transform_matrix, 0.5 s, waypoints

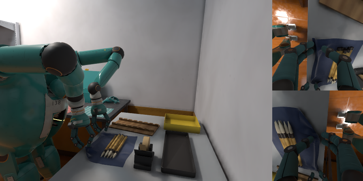R 306 -79 32, 19 0 -98, -98 1 -19, 20, tips 0 -19 146, 12 18 147, -12 18 147. L 322 116 31, 21 0 -98, 98 1 21, 20, tips 0 19 146, 12 -18 147, -12 -18 146. Base. Camera 640 -789 420, -15 98 -17, 99 15 5
right matrix: -0.005 -0.982 0.191 0.306 -1.000 0.005 0.004 -0.079 -0.005 -0.191 -0.982 0.032; gripper: 0.020; thumb: 0.000 -0.019 0.146; index: 0.012 0.018 0.147; middle: -0.012 0.018 0.147
left matrix: -0.008 0.978 0.209 0.322 1.000 0.009 -0.001 0.116 -0.003 0.209 -0.978 0.031; gripper: 0.020; thumb: 0.000 0.019 0.146; index: 0.012 -0.018 0.147; middle: -0.012 -0.018 0.146
base: 0.000 0.000 0.000

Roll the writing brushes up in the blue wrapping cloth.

right matrix: -0.007 -1.000 -0.002 0.418 -1.000 0.007 0.005 -0.097 -0.005 0.002 -1.000 0.066; index: 0.012 0.018 0.146
left matrix: -0.004 1.000 0.017 0.424 1.000 0.004 -0.001 0.100 -0.001 0.017 -1.000 0.067; thumb: 0.000 0.019 0.145
